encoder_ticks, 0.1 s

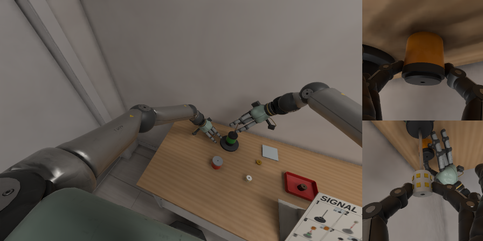R joints 79 35 -80 69 -60 10 -34, 705 -128 244, 23 53 -82, -92 39 0, 21, tips 0 -20 144, 23 78 145, 0 18 146, -23 78 145. L joints 69 9 -105 41 -27 6 -10, 745 12 47, 39 -42 -82, 73 68 0, 51, tips 0 37 145, 23 -85 142, 0 -32 146, -23 -85 142. Torso joints 911. Base. Camera 133 24 777, 64 21 -74, 31 -95 0
2944,2445,1135,2830,1363,2162,1661,21,0,-20,144,23,78,145,0,18,146,-23,78,145,2833,2146,849,2518,1736,2118,1933,51,0,37,145,23,-85,142,0,-32,146,-23,-85,142,911,0,0,2048

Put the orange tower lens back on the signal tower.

2933,2442,1132,2825,1373,2160,1655,6,0,-3,137,23,78,145,0,-10,133,-23,78,145,2833,2146,849,2518,1736,2118,1933,36,0,16,140,23,-82,144,0,-1,136,-23,-78,145,911,0,0,2048
